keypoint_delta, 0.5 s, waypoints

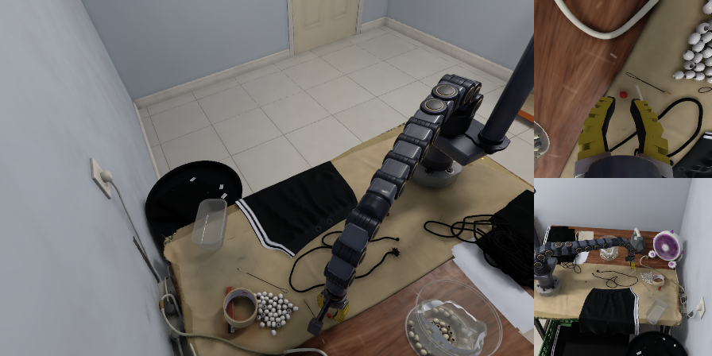R 73 764 257, -5 100 -6, -76 0 65, 22. Camera 802, -8 74 67, 99 11 0

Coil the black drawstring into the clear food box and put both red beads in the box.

R499519498496500503503500497
